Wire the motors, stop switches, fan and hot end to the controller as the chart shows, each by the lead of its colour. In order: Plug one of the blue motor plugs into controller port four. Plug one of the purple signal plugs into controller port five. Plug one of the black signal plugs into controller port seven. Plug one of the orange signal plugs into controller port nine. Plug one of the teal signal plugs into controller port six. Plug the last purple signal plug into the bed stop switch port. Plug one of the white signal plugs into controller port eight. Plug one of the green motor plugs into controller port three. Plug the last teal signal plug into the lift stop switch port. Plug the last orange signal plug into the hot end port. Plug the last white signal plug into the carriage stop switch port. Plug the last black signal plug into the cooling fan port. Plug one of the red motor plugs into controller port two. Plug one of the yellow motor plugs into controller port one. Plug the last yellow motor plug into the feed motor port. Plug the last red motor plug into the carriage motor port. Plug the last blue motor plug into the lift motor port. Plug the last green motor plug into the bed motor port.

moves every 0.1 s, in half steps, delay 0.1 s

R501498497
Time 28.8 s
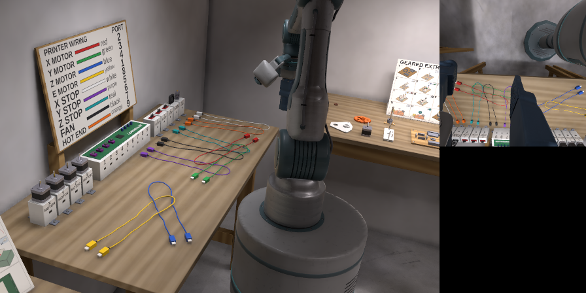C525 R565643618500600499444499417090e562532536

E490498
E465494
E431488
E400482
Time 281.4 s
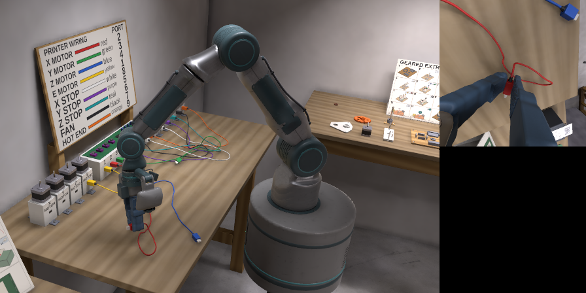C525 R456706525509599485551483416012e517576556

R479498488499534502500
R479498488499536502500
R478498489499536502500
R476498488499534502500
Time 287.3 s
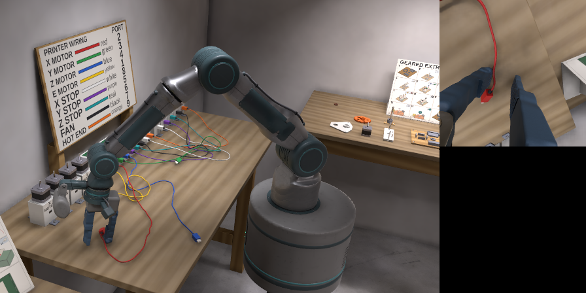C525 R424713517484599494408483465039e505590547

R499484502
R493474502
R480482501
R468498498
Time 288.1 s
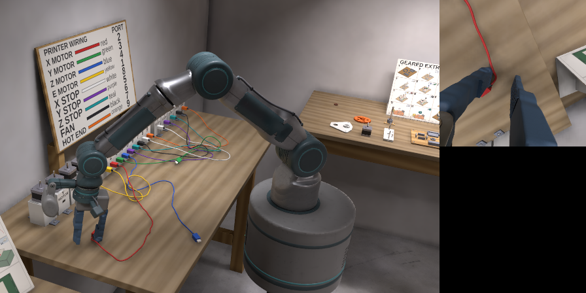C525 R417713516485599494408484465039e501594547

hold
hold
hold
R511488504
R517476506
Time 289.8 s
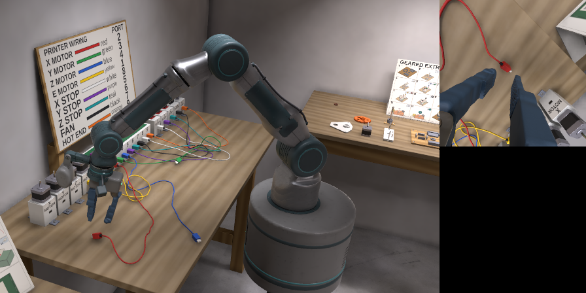C525 R425701528483599500402483503032e510582552

R502500496500484496497
R502502490500470492496
R502504488502464490500
R503504488503464490500
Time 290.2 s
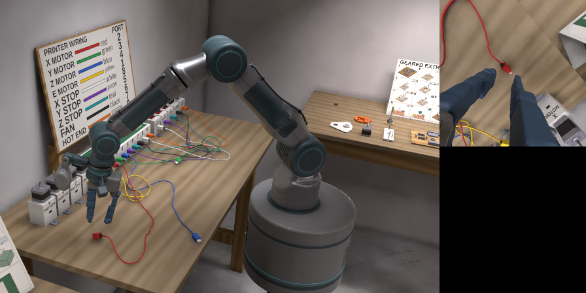C525 R425701526486599499401486492032e509584552

R502504488502464490500
R502504490502464490497
R503502490503464490500
R504504489504464491500
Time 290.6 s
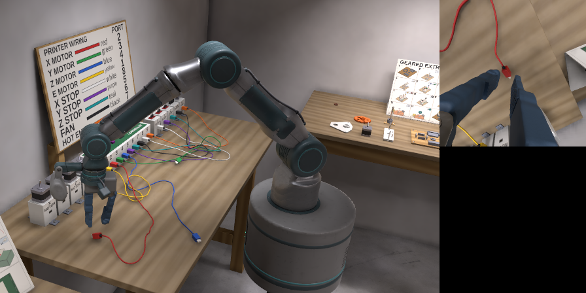C525 R424703524494600498407494465025e505587551

R502504490506464492500
R501504489507464492497
R501504491505466492500
R502504491506466492500
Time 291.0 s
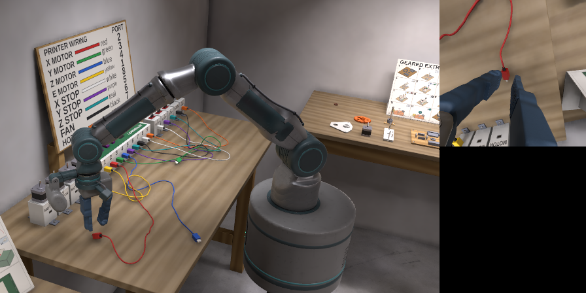C525 R425704521501600501420502440022e502592548

R502504491507464495500
R501504490507464496496
R502506493509464495500
R500508493508466494500
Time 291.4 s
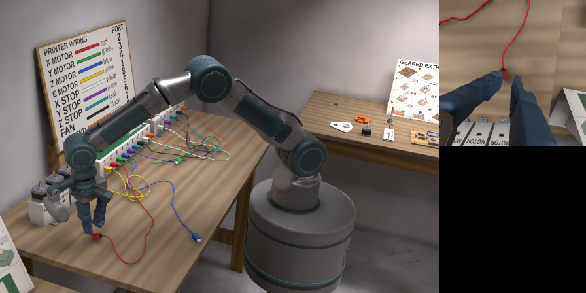C525 R425706519505600507439509421018e500596545

R501516494507474496500
R502520496503484498500
R504512500502492499500
hold
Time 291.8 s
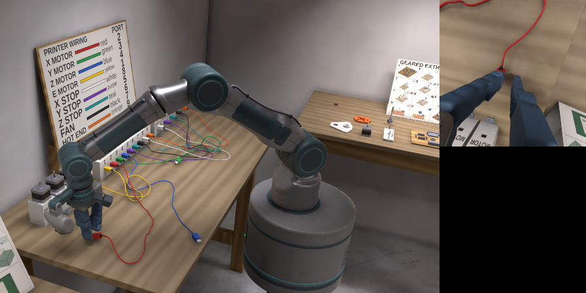C525 R424710517507599513456515411018e498600542

R503496501
hold
R503498501
R504502503
R504506505
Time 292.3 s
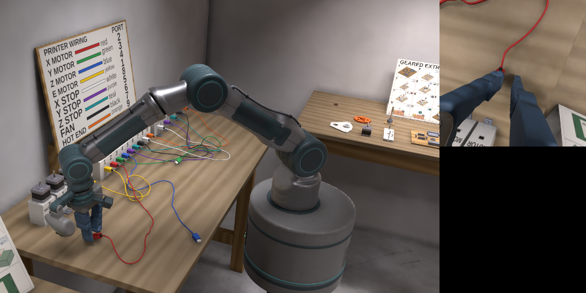C525 R424710517507599513457515411018e498600541

R506506508
R508504512
R509502514
R511502513
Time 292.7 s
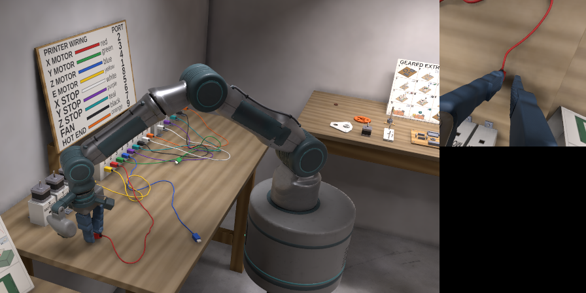C525 R425712519507599513457515411018e498600542

R511502513
R511502515
R509502514
R508502512
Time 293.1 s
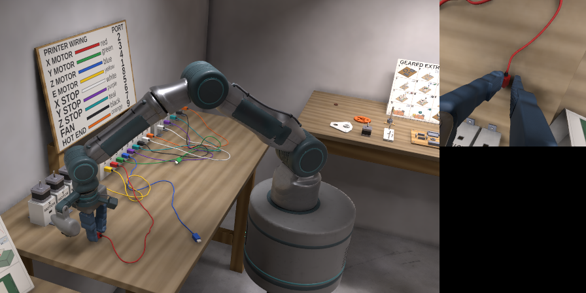C525 R427713521507599513457515411018e498599543

R506502508
R506504508
hold
R504498503
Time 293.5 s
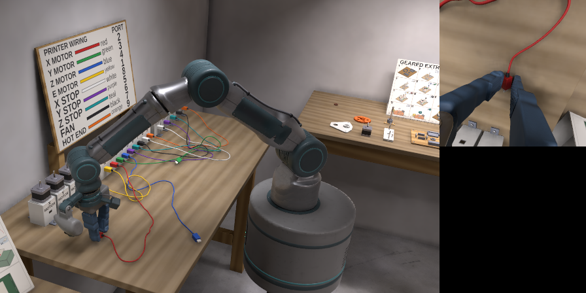C525 R428715523507599513457515411018e498598544

hold
hold
R504498503
R504502505
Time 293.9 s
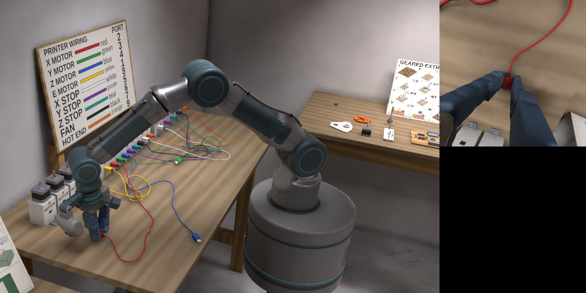C525 R428715524507599513457515411018e498598544

R504502505
R504502505
hold
hold
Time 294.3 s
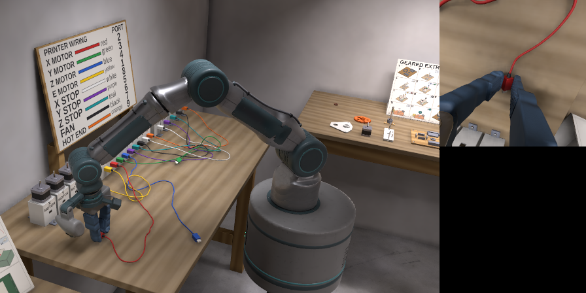C525 R428716524507599513457515411018e498598544

hold
R503498501487498506500
R503496501475498512500
R504494503469500514500
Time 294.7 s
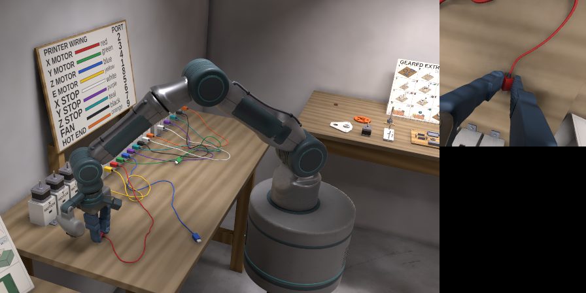C525 R428716524505599510458511410018e499597545

R503496501471500514500
R503498501475500512500
R503498501483500510500
R503498501490500507500
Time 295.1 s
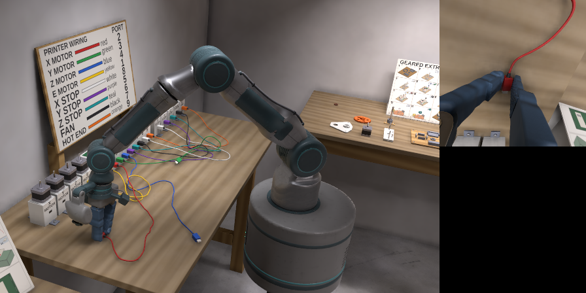C525 R429716524495599489458488410018e502590553

R503498501496500502500
hold
R501496502500500500494
hold
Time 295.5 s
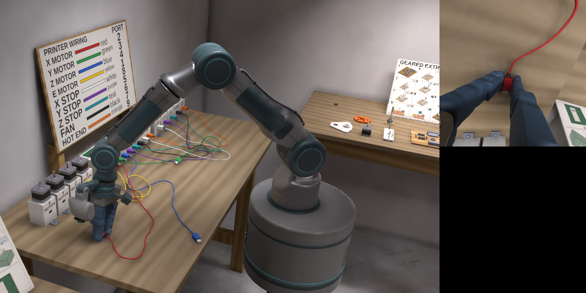C525 R429716524492599485458483411018e503589554

R503496501500500500494
hold
hold
R503498501500500500492
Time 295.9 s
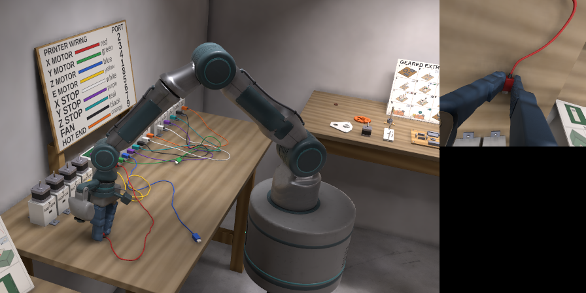C525 R429716524493599485458483411015e503589554

R503498501500500500492
R503498501500500500493
hold
hold
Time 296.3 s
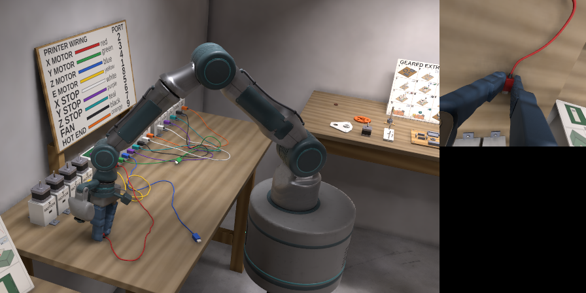C525 R429716524493599485458483411014e503589554

hold
hold
R497476504
R488456508
R467448515498496501500
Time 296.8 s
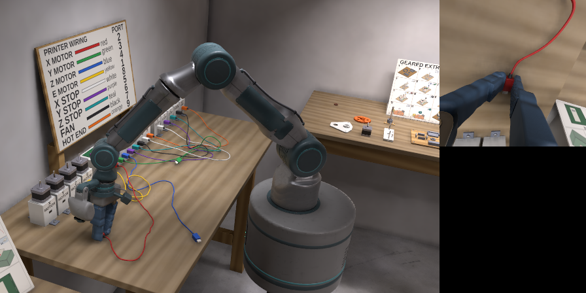C525 R428714524493599485458483411015e503589554

R445456524496492502500
R425474532495490502500
R413488536493490503500
R417496534493490503500
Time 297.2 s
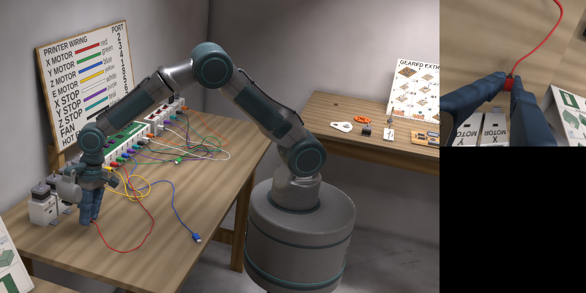C525 R417706529493598482463481409015e500591558

R430498529495492504500
R445502524
R460504518499498503500
R478502510
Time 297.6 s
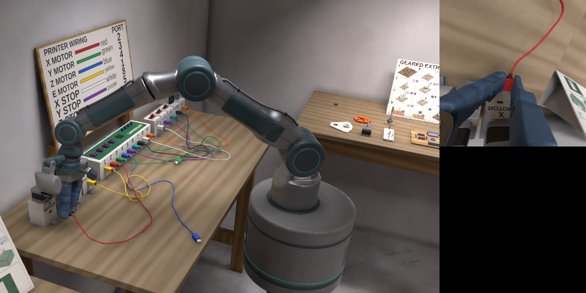C525 R400706535493597478468477408015e491602562

hold
hold
hold
R497500503
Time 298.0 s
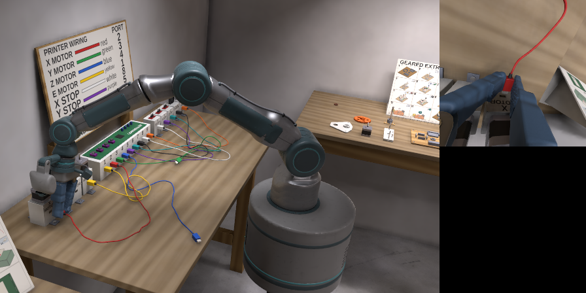C525 R397707536492597477469476408015e489605563

R492502507
R488502508502500499500
R490498508504500501500
R493496504508502499500
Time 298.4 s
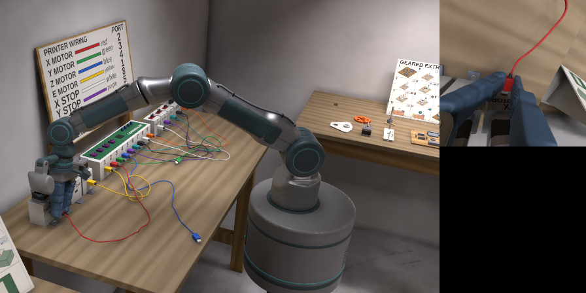C525 R395708537493597478469477408015e488607563

R497496503
R496496501494500502500
R494496502483498506500
R493496505489498506500
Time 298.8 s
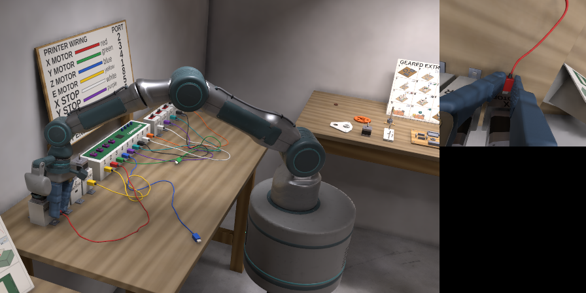C525 R394708537493598480468479408015e487609562

R492498507504500501500
hold
hold
hold
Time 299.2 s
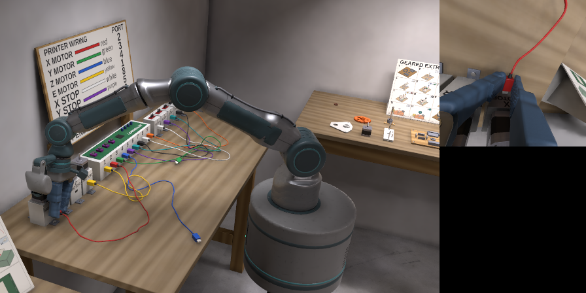C525 R394708537493597478468477408015e486609563

R495496504
R499496503501498504500
R499498503507498502500
R499498503510498499500
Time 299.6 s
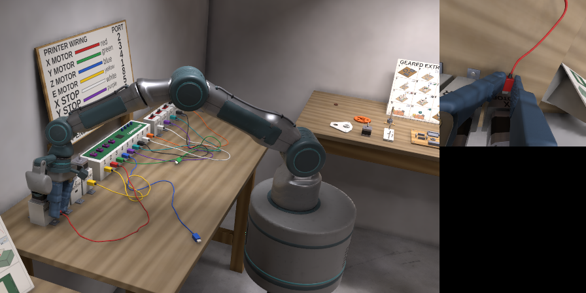C525 R394708537493597478468477408015e487609563

R497496503513500496500
R499496504513500496500
R499496503504500501500
R497494503493500504500
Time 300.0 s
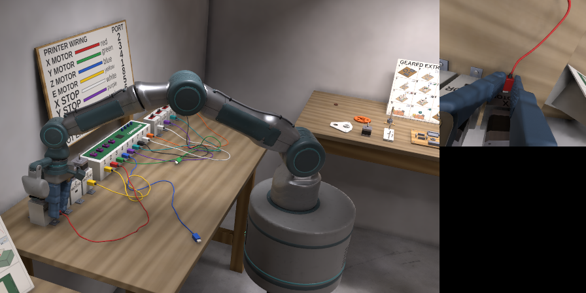C525 R394708538496599487468487406014e486612560

R497494503491500505500
R495496504493498504500
hold
hold
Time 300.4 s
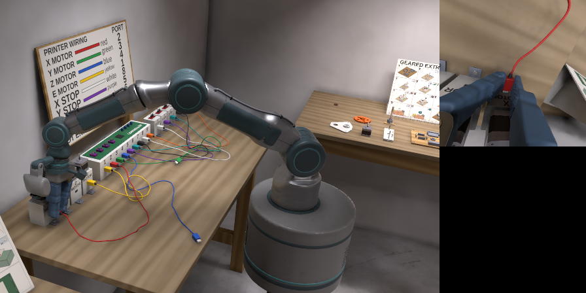C525 R394708538494598482469481407014e486610562

R495496504
R493496504
R491496505
R489496506
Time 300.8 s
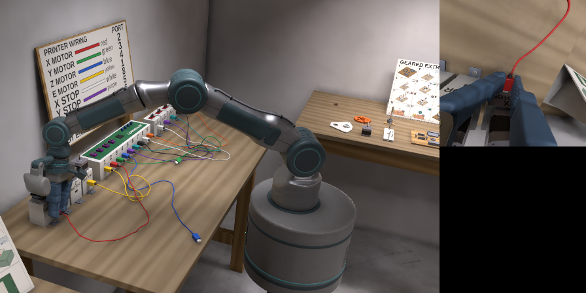C525 R394708538495598482469481407014e486611562

hold
hold
R495496504
R501496502501500504510
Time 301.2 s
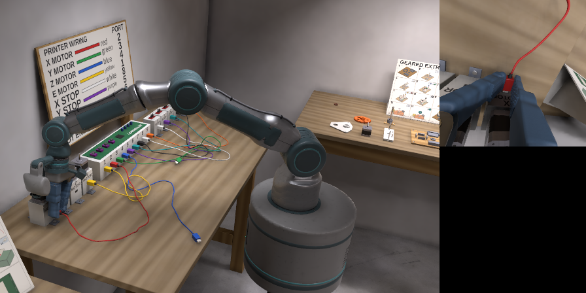C525 R394708538495598482469481407014e485611562

hold
R501496502501500504500
R504496501503500509500
R506494498506500519500
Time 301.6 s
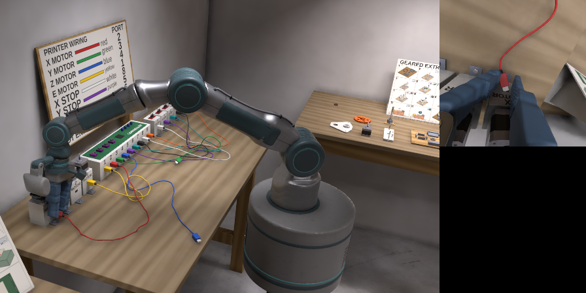C525 R393708538492598483469481407025e486610562

R504494499508500523490
R503496501508500523500
R501496502507500521500
R501496502507500521500
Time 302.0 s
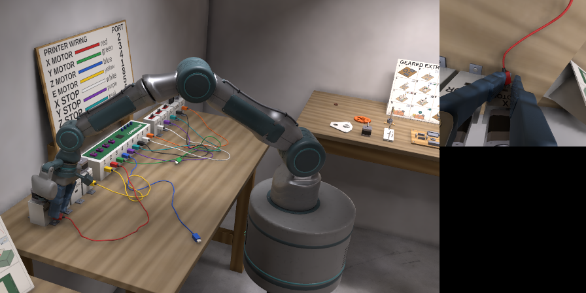C525 R394708538477597488472481406015e492602560

R501496502504500513500
hold
hold
R503498501500500500485
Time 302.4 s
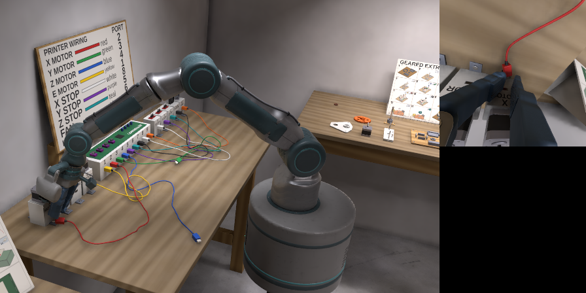C525 R393708538470595490473482405015e494598559

hold
hold
hold
R503496501
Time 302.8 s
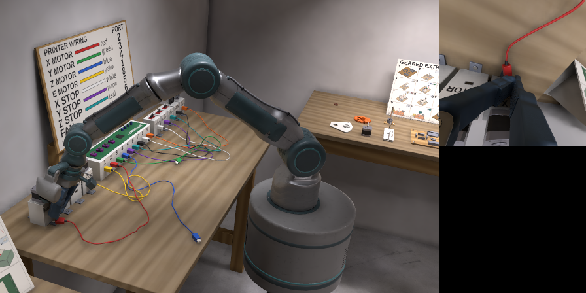C525 R393708538470595490473482405000e494598559

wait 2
R512496498506492498516
R522496497513486496524
R526498496517482495500
R524502496519480495524
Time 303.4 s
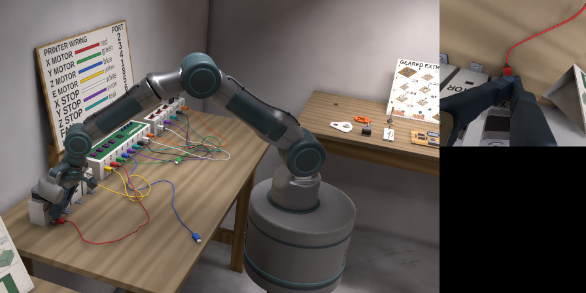C525 R395708537472596493478487403003e495597558

R520506500520480496500
R516506501518482497500
R512502501512488497500
hold
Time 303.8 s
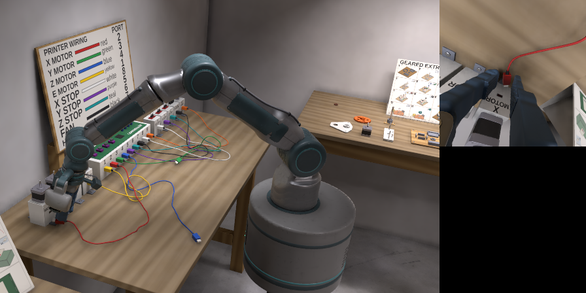C525 R399709537475597503493501400027e496597555

hold
R502498502
hold
hold
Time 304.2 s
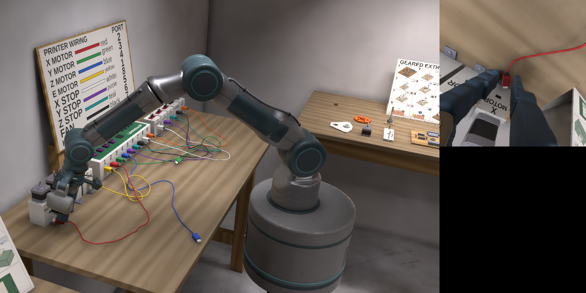C525 R400710537476597504495503400027e496598554

R500508502496496500500
R498520502494490498500
R498524504
R498520504498496498500
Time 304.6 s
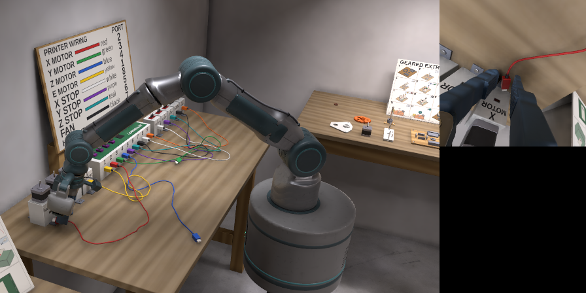C525 R399713537477597501499500400027e494599555

R500512504
R500502504500500500485
R502498504
R502498504
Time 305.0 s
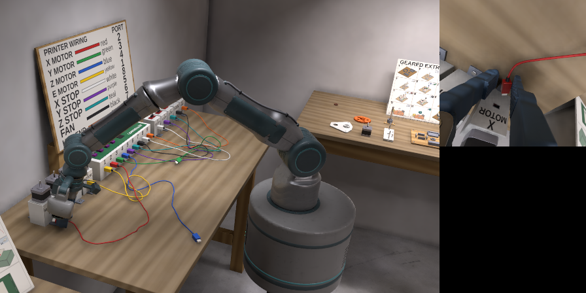C525 R399716538477597500500500400026e493601555

hold
R502498502500500500492
R502498502500500500492
R502498502500500500492
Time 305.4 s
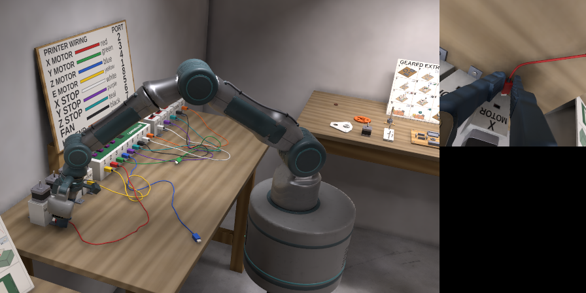C525 R399716538477597500500500400015e493601556

hold
hold
R508486498492510498500
R512474496484520498500
R508468496480524497500
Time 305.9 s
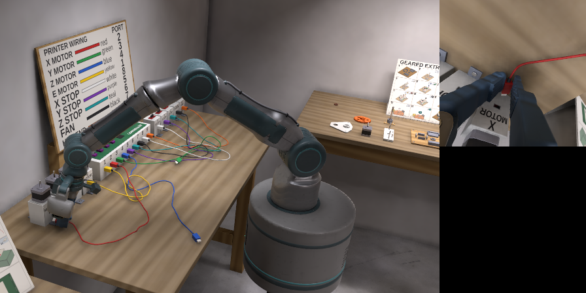C525 R399715538478598499497498400015e493601556

R502472496480526496500
R495476495477526497500
R494478493480524500500
R497484497488516501500
